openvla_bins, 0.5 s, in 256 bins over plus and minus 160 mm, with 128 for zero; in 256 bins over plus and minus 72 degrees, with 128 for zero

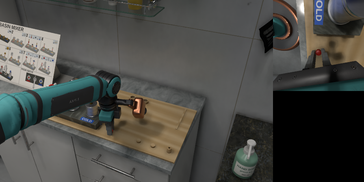R -105 157 1080, 1 81 58, 17 -57 80, 20. Base. Camera 779, -1 -81 -58

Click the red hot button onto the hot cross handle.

126 107 115 128 128 128 0 128 128 128
